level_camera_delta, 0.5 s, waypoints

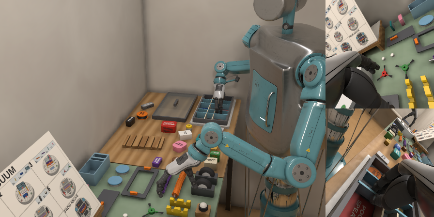R 268 854 1753, 0 100 -6, -34 -6 -94, 0, tips 16 38 124, 24 52 125, 6 54 125. L 26 762 992, 0 100 0, 98 0 21, 96, tips 15 12 123, 21 -106 124, 4 -106 125. Base. Camera 1668, -1 43 90, 100 3 0

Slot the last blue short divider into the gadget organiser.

R500503500500500500507t500496500i500504500m500504500 L500500500 B500501500
